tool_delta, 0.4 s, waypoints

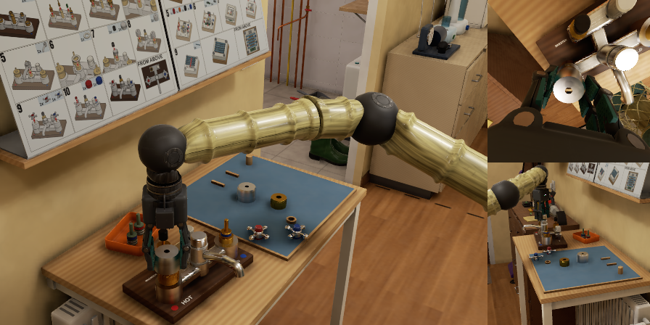R -130 656 859, 0 100 0, 99 0 11, 49. Base. Camera 781, 1 46 89, 100 -3 0

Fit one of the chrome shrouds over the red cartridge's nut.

R500501505500500500490 B500500500
